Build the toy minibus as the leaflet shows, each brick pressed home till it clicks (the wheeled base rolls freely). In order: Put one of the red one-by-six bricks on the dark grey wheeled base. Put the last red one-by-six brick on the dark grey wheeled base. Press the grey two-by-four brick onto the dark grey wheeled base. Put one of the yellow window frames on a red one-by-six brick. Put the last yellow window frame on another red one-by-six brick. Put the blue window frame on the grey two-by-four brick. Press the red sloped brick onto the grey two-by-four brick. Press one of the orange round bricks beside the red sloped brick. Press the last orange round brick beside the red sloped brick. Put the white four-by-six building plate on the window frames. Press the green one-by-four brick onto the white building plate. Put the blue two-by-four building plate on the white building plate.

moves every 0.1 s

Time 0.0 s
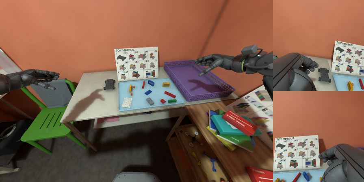C544 R575553345430567525521485597080t513490603i518589604m503590605r489590602l476588586e626573256 L418557324573560534542501409081t513510603i518411604m503411605r489410602l476412586e377577230 E501544

R500499499 L500499499
B503502504
B509507514
R499500500 B518515528
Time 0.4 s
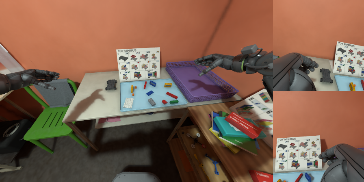C543 R575553345430567525521485597080t513490603i518589604m503590605r489590602l476588586e626573255 L418556324573560534542501409081t513510603i518411604m503411605r489410602l476412586e376577232 E501544

B527523541
B534530553
B540536563
B544541570
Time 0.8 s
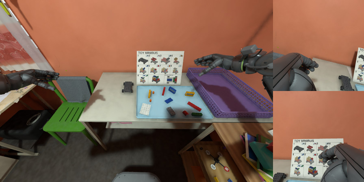C544 R575553345430567525521485597080t513490603i518589604m503590605r489590602l476588586e628573250 L418557324573560534542501409081t513510603i518411604m503411605r489410602l476412586e378577231 E501544

B547543575
B548544577
B547544576
B545542572
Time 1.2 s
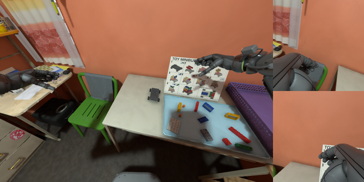C544 R575553345430567525521485597080t513490603i518589604m503590605r489590602l476588586e629573249 L418557324573560534542501409081t513510603i518411604m503411605r489410602l476412586e379577230 E501544

B541537565
B536531556
B529525545
B521518533
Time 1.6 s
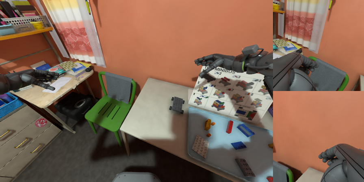C544 R575553344431567525521485597080t513490603i518589604m503590605r489590602l476588586e627573254 L418557323573559534542501409081t513510603i518411604m503411605r489410602l476412586e378577229 E501544

B512510519
hold
hold
hold
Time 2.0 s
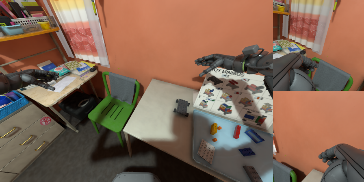C544 R575553345430567525521485597080t513490603i518589604m503590605r489590602l476588586e626573256 L418556324573560534542501409081t513510603i518411604m503411605r489410602l476412586e377578230 E501544

hold
hold
hold
hold
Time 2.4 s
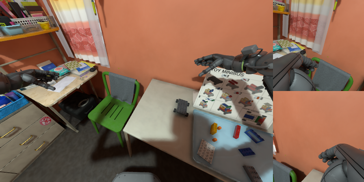C544 R575553345430567525521485597080t513490603i518589604m503590605r489590602l476588586e626573256 L418557324573560534542501409081t513510603i518411604m503411605r489410602l476412586e377577230 E501544

hold
E494500
E472500
E440500
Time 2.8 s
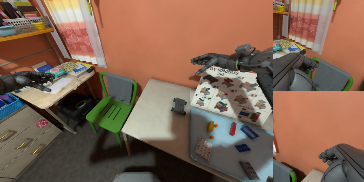C544 R568553349429567521515485598080t513490603i518589604m503590605r489590602l476588586e624573263 L413557319571560538547501412081t513510603i518411604m503411605r489410602l476412586e377577223 E498544

E406500
E380500
E367500
E370500
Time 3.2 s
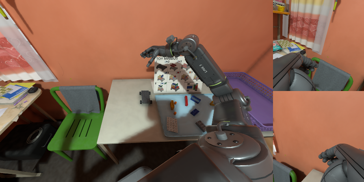C544 R504553366427567485467485593080t513490603i518589604m503590605r489590602l476588586e594573316 L381557266544560567583501444081t513510603i518411604m503411605r489410602l476412586e394577164 E470544

E390500
E423500
hold
hold
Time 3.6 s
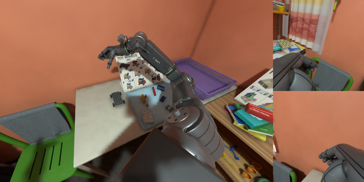C544 R460553359436567463439485578080t513490603i518589604m503590605r489590602l476588586e561573341 L375557225521560578596501474081t513510603i518411604m503411605r489410602l476412586e421577133 E451544

hold
hold
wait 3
R501498499 L501498499
R501492499e499493500 L501492499e500492500
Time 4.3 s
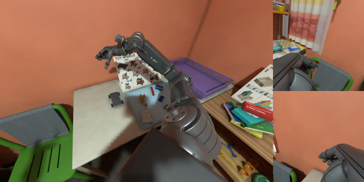C544 R458553358436567462438485577080t513490603i518589604m503590605r489590602l476588586e559573341 L375557223520560578597501475081t513510603i518411604m503411605r489410602l476412586e422577132 E450544

R501484499e499485500 L501484499e500484500
R501475500e499476500 L501475500e499475500
R501467499e497471501 L501467499e497469500
R501466500e497470502 L501466500e497468501
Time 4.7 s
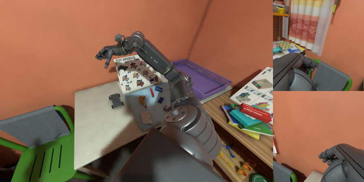C544 R458552358436567462438485577080t513490603i518589604m503590605r489590602l476588586e559573342 L375556223520560578597501475081t513510603i518411604m503411605r489410602l476412586e422577132 E450544

R501468499e498471501 L501467499e498469500
R501471500e499472500 L501471499e499471500
R501472499e499473500 L501472499e500472500
R501472499e500473500 L501473499e500472500
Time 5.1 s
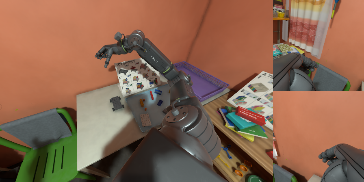C544 R458551358436567462438485577080t513490603i518589604m503590605r489590602l476588586e559572342 L375555223520560578597501475081t513510603i518411604m503411605r489410602l476412586e421576132 E450544

R501473499e499473500 L501473499e500473500
R501473499e500473500 L501473499e500473500
R501474500e500474500 L501475499e500474500
R501480500e502477499 L501480500e502478500
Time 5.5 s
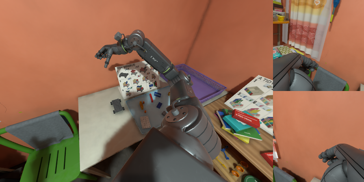C544 R458551358436567462438485577080t513490603i518589604m503590605r489590602l476588586e559572342 L375555223520560578597501475081t513510603i518411604m503411605r489410602l476412586e421576132 E450544

Re502484498 Le502485500
R501494499 L501494500
hold
hold
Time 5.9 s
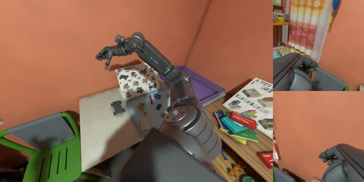C544 R458553358436567462438485577080t513490603i518589604m503590605r489590602l476588586e559573341 L375557223520560578597501475081t513510603i518411604m503411605r489410602l476412586e422577132 E450544

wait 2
Rr500498500
Ri501500500m501500500r500479500l501492504 L501499499
Ri502500500r501453487l503466504
Rm502500500r502449465l506447487
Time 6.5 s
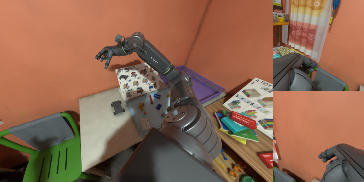C544 R458553358436567462438485577080t513490603i519589604m504590605r490568602l477578590e559573341 L375557223520560578597501475081t513510603i518411604m503411605r489410602l476412586e422577132 E450544

Rr502465454l505455465
Rr501489467l503477462
Rr501498485l500496475 L501499499
Rr500500496l500500493
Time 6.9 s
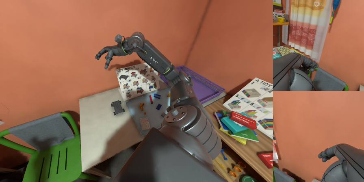C544 R458553358436567462438485577080t513489603i520589604m505590605r491534558l482533554e559573341 L375557223520560578597501475081t513510603i518411604m503411605r489410602l476412586e422577132 E450544

Rl501500498
R499500496496499502500l501500498
R494500488488498506500r500500499e498506499
R488499476475496512500e498512497
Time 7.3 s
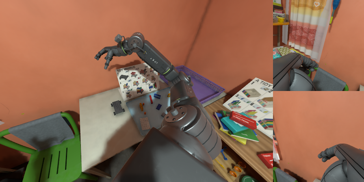C544 R457553357435564459438487577080t513489603i520589604m505590605r492534556l482533551e559574341 L375557223520560578597501475081t513510603i518411604m503411605r489410602l476412586e422577132 E450544

R483497465458494518500l500500499e497518495
R481492459440493523500e498525492
R485485461421493526500e499533487
R491481473403494528500e502539482
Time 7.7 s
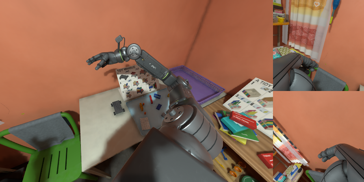C544 R451550345430518431433515572080t513489603i520589604m505590605r492534556l482533550e559580339 L375557223520560578597501475081t513510603i518411604m503411605r489410602l476412586e422577132 E450544

R501482495386495527500e505544476
R510495524371496525500e509547469
R519520552360496524500e514548463
R527555571353498523500e518546456
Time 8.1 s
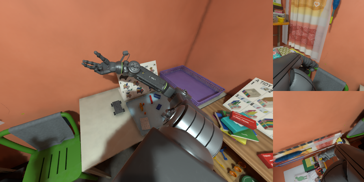C544 R453543348442423474419557514080t513489603i520589604m505590605r492534556l482533550e561594331 L375557223520560578597501475081t513510603i518411604m503411605r489410602l476412586e422577132 E450544

R534596576350502523500
R540632563351506522500
R546657537356512522500
R550666505365518519500
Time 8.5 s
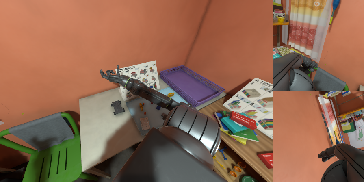C544 R464579374460470587409500458080t513489603i520589604m505590605r492534556l482533550e569606316 L375557223520560578597501475081t513510603i518411604m503411605r489410602l476412586e422577132 E450544

R552659475378522515500
R550639453393524511500
R546612442411524507500
R538583442429521503500
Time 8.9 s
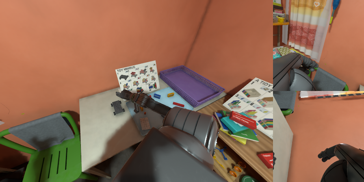C544 R480628364477572565409461510080t513489603i520589604m505590605r492534556l482533550e577610300 L375557224520560578597501475081t513510603i518411604m503411605r489410602l476412586e422577132 E450544

R529556452449516501500
R518532469468510499500
R510516484
hold
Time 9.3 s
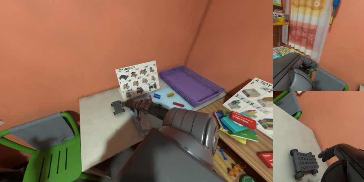C544 R487642351483593532412471538080t513489603i520589604m505590605r492534556l482533550e580610294 L375557224520560578597501475081t513510603i518411604m503411605r489410602l476412586e422577132 E450544

hold
R501500499
hold
hold
hold
